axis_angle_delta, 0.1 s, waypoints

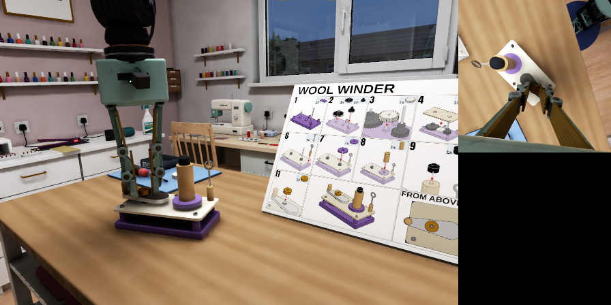R 617 148 83, 0 0 -100, -76 64 0, 28. Base. Camera 208 -296 270, 84 49 -22, 50 -87 -4

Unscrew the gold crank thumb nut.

position: 0.0 0.0 0.0; rotation: 0.00 -0.04 1.00 1.2; gripper: 0.0
base: -0.1 0.0 0.0
